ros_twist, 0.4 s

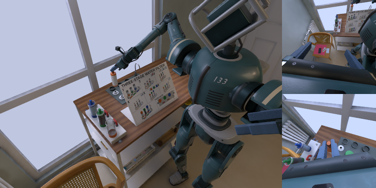R 301 -617 283, 56 -53 -64, -70 -72 -1, 14. L 261 248 564, 42 -68 -60, -90 -22 -38, 110. Base. Camera 602 356 882, -36 -68 -64, -87 50 -4

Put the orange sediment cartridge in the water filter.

right_twist: {linear: {x: 0.107, y: 0.191, z: 0.039}, angular: {x: 0.00, y: -0.01, z: 0.73}}
right_gripper: {position: 0.006}
left_twist: {linear: {x: 0.000, y: 0.000, z: 0.000}, angular: {x: 0.00, y: 0.00, z: 0.00}}
left_gripper: {position: 0.110}
cmd_vel: {linear: {x: 0.000, y: 0.000}, angular: {z: 0.000}}
